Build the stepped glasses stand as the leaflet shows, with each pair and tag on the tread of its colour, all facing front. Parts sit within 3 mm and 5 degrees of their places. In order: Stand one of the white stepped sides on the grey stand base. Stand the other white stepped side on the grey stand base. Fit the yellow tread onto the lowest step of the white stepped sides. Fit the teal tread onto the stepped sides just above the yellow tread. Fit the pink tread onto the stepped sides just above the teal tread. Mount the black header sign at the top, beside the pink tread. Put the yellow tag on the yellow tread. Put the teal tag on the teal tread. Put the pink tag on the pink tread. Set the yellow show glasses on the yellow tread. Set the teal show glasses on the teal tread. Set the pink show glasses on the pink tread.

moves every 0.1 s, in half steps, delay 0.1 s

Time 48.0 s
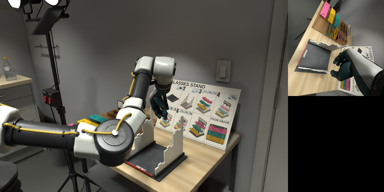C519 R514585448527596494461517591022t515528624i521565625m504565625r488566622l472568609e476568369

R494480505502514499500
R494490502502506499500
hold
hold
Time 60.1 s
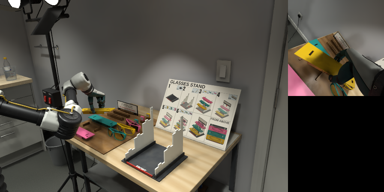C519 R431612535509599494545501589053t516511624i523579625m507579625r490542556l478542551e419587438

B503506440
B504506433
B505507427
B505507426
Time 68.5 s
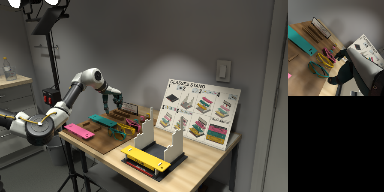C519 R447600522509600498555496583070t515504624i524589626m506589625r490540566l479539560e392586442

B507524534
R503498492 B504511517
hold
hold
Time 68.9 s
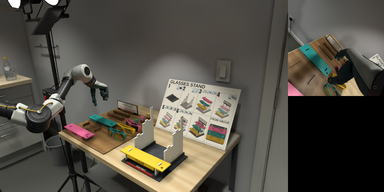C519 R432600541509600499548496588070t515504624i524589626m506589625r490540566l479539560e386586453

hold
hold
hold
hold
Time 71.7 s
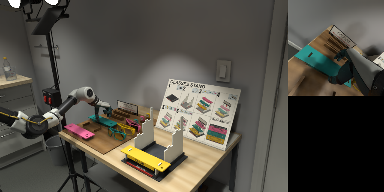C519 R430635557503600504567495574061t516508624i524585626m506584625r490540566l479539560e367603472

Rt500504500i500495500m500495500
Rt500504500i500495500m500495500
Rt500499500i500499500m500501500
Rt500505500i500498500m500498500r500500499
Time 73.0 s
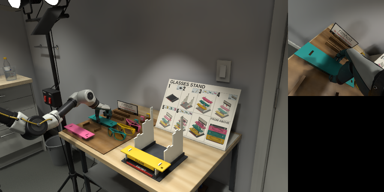C519 R431637556503600504567495574053t515512624i524580625m507580625r490540559l479540554e367604472

R497462497t500516499l500501498
R502432490502498499500i499492499r499501498l500501498
R509408477503494500500
R510390463503486500500
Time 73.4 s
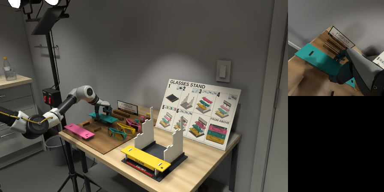C519 R432626555503600505566494575053t515511625i524580625m506580625r490542556l478541551e371601469

R503384453503480500500t501516498r500502499
R490388451500474500500
R476398452497472500500
R468420462494474500500
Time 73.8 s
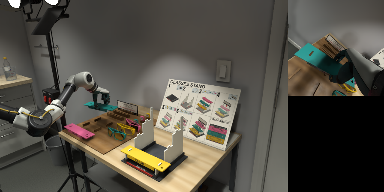C519 R431604545503600505552494585053t515511624i524579625m506580625r490543556l478541551e384589456

R470444473494480500500
R479466481494488500500
R489482491
R496492495498498501500
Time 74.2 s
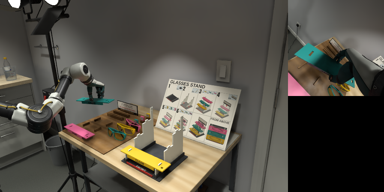C519 R426597541503600502544497590053t515511624i524579625m506580625r490543556l478541551e388583451

R497496500
hold
hold
B500496496
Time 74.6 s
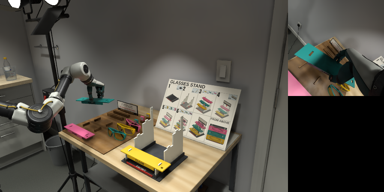C519 R426597541503600502543497590053t515511624i524579625m506580625r490543556l478541551e387583451

B499489489
B497481482
B496474475
B495467469
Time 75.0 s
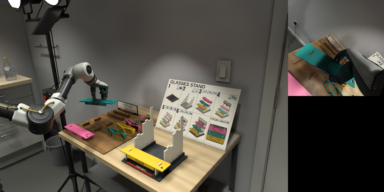C519 R438597531503600502548497588053t515511624i524579625m506580625r490543556l478541551e395583442

B494463464
B493460461
B493457459
B493456458
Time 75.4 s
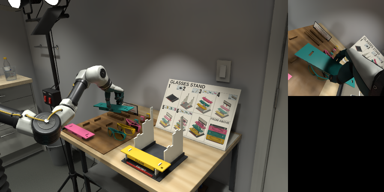C519 R463597503503600502558497582053t515511624i524579625m506580625r490543556l478541551e410583420

B493457458
B493459460
B494463463
B494467468
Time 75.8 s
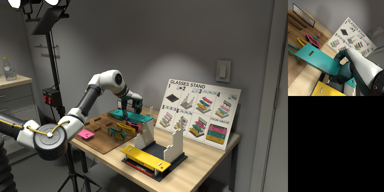C519 R486597472503600501567497574053t515511624i524579625m506580625r490543556l478541551e422583396

B496473474
B497481482
B498489488
hold
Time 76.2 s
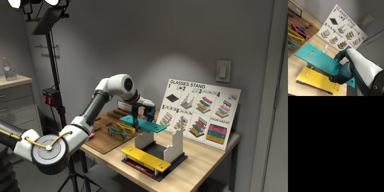C519 R496597455503600501572497570053t515511624i524579625m506580625r490543556l478541551e428583384

hold
hold
hold
hold
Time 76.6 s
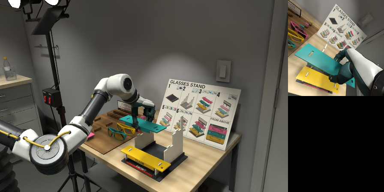C519 R495596455503600501572497570053t515511624i524579625m506580625r490543556l478541551e427583384

hold
hold
hold
R497498501
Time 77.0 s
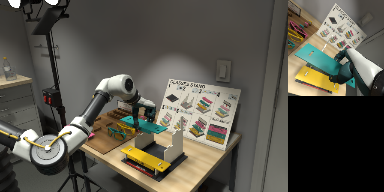C519 R495597455503600501572497570053t515511624i524579625m506580625r490543556l478541551e428583383

R510510499502498501500
R523528497502496504500
R534548497504492505500t500516498i500493499
R540564495505492503500
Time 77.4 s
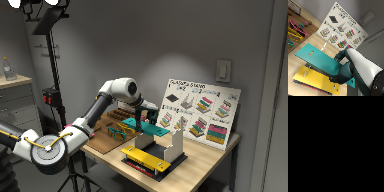C519 R500603454501600503570497572053t515511624i524580625m506580625r490543556l478541551e427585386

R532562496505492503500
R521548496
R508524498
hold
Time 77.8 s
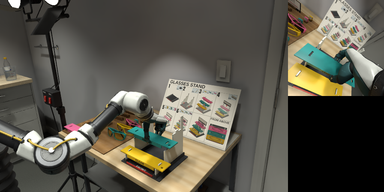C519 R505613454499600505567497574053t514511624i524579625m506580625r490543556l478541551e427587389

hold
hold
hold
R500502504501500498500
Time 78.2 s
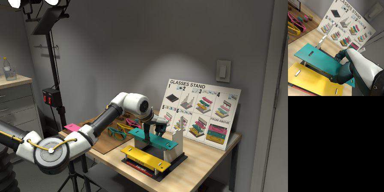C519 R505614454499600505567497574053t514511624i524579625m506580625r490543556l478541551e426588389

R504508509503502499500
R503514506
R499512502
hold
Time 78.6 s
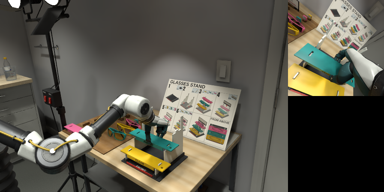C519 R506617455500600506568496573053t514511624i524579625m506580625r490543556l478541551e426589391

R497498498
hold
hold
R496500500
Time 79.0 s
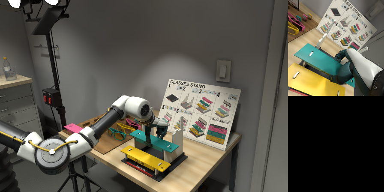C519 R506617455500600506568496573053t514511624i524579625m506580625r490543556l478541551e426589391

R496504500
R497504498
Rt501512499i499495500m500494499
Rt500504500i500498500m500498500
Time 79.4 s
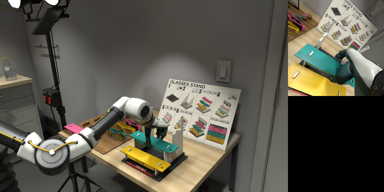C519 R506618455500600506568496573054t514511624i524580625m506580625r490543556l478541551e425590390

Rt500499500i500501500m500501500
Rt500497500i500503500m500503500
Rt500495500i500505500m500505500
Ri500505500m500505500r500498504l500499502
Rt501499500l501498505
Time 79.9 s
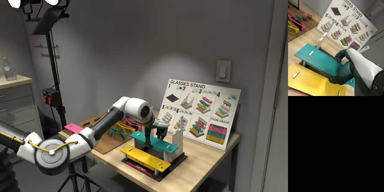C519 R506618455500600506568496573064t514506625i524585626m506585626r490543557l478541552e425590390

R497496501r500498507l500499504
R497492501r500500504
R496474500r500500503l500500502
R493452500t500498500i500503500m500503500r500500502
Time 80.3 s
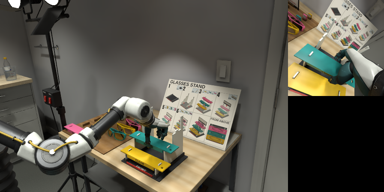C519 R506617455499600506568496573065t515507624i524586625m506586626r490541563l478540556e426589391

R483438506499500497500r500500502
R465434512498502499500t500498500r500500502l501500502
R440434524497504498500
R421436529498504496500r500499501
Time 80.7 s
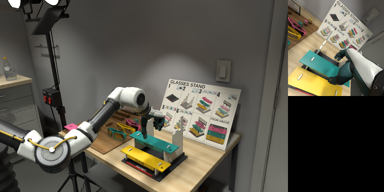C519 R500605458501600505569496572069t515505624i524589625m506589626r490541565l479540558e427587389

R423448525498504496500l500499501
R440464516499504497500
R466482508
hold
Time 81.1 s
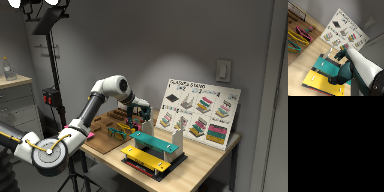C519 R488597462503600504571495571070t515505624i524589625m506589626r490540566l478539559e426588386

hold
hold
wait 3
R496496502
hold
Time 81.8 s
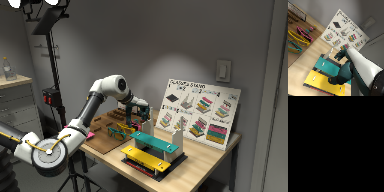C519 R488597462503600504571495571070t515505624i524589625m506589626r490540566l478539559e426588387

hold
hold
B500501500
B500508504
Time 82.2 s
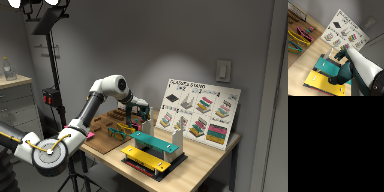C519 R488598462503600504571495571070t515505624i524589625m506589626r490540566l478539559e426588387

B501520510
B501534516
B501546521
B501555525
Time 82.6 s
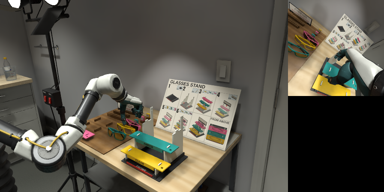C519 R475598477503600504567495574070t515505624i524589625m506589626r490540566l478539559e416588400

B501560528
B500560529
B500557528
B501549524
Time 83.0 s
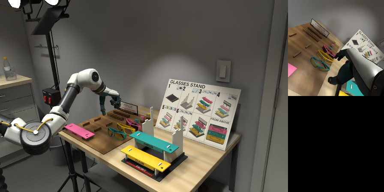C519 R446597505503600504561495579070t515505624i524589625m506589626r490540566l478539559e395588422

B501541520
B500529514
B500515507
hold
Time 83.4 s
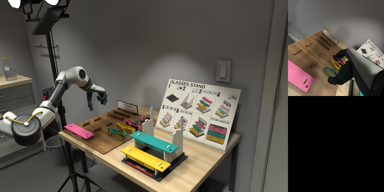C519 R431597518503600504557495582070t515504624i524589625m506589626r490540566l478539559e384588432

hold
hold
hold
hold
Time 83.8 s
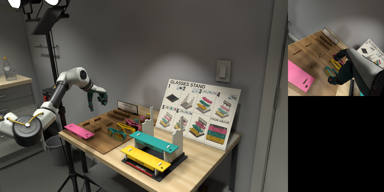C519 R433598517502600505557495582070t515504624i524589625m506589626r490540566l478539559e384588433

hold
hold
hold
hold
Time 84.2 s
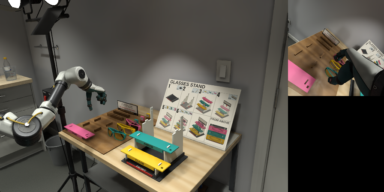C519 R432597518502600505557495582070t515504624i524589625m506589626r490540566l478539559e384588433

R498496499
hold
R487502503
R472514508498500499500
